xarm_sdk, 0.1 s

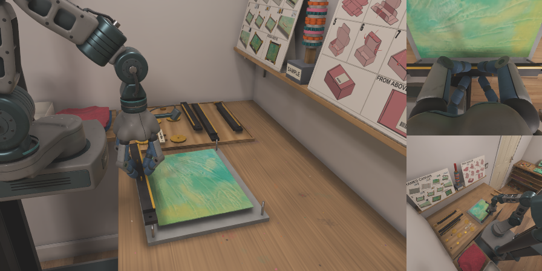R 268 -130 90, 1 0 -100, -67 -74 0, 29, tips 0 -22 155, 22 0 155, 0 26 155, -26 0 156. Base. Camera 256 -844 520, 21 87 -44, 97 -23 1
arm.set_servo_cartesian([267.9, -130.4, 89.5, -179.8, -0.4, -41.9])
arm.set_gripper_position(156)
arm.move_thumb(0.0, -22.2, 155.3)
arm.move_index(22.4, 0.0, 155.1)
arm.move_middle(0.0, 26.2, 155.3)
arm.move_ring(-26.3, 0.0, 155.5)
base.move(0.0, 0.0, 0.0)

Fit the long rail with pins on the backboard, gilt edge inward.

arm.set_servo_cartesian([268.7, -130.2, 86.4, -180.2, -0.1, -41.9])
arm.set_gripper_position(77)
arm.move_thumb(0.0, -2.5, 144.7)
arm.move_index(-7.1, 0.0, 136.7)
arm.move_middle(0.0, -4.4, 137.6)
arm.move_ring(4.6, 0.0, 137.4)
